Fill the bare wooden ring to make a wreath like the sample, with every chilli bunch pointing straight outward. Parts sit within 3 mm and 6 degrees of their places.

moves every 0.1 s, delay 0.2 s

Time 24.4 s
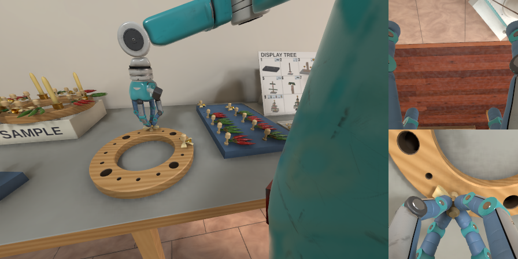C529 R464543344499600502401499511010t500488624i512500624m500512625r488500624e532467353 L400474192500600501561499579126t500573623i573500623m500427623r427500623e408435122 E447529

Rt500492499i508500499m500509499r492500499
Rt500487500i513500501m500514500r486500500
Ri511500501r488500500
Rm500507500
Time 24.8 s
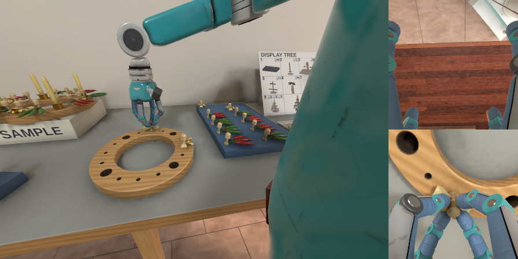C529 R464543344499600502401499511022t500482623i517500622m500518623r483500623e532467353 L400474192500600501561499579126t500573623i573500623m500427623r427500623e408435122 E447529

Rr497500500
hold
hold
R501498500
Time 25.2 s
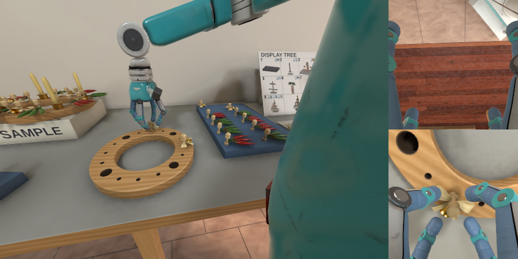C529 R464543344499600502401499511040t500474623i526500623m500527623r474500623e532467353 L400474192500600501561499579126t500573623i573500623m500427623r427500623e408435122 E447529

R501497500
R500488500
R500472500
R508464504500504500500
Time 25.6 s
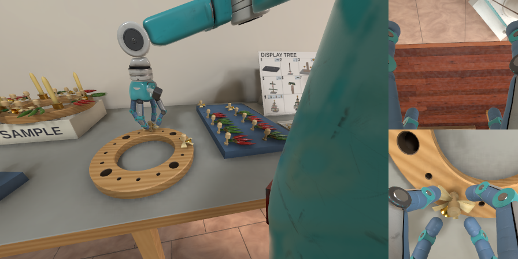C529 R464543344499600502401499511040t500473623i526500624m500527623r474500623e532466353 L400474192500600501561499579126t500573623i573500623m500427623r427500623e408435122 E447529

R520467512500511500500
R533476520500519500500
R542485526500525500500
R547493529499528500500
